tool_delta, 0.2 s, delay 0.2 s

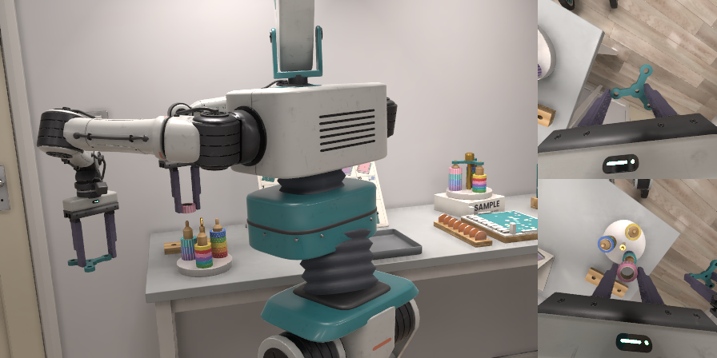R -246 338 1433, 0 100 0, -83 0 -56, 45. L -470 431 1307, 0 100 -1, -67 -1 -74, 76. Base. Camera 509, -1 19 98, 100 5 0

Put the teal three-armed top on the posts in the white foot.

R504506510500500500485 L500500500500500500486 B500500500
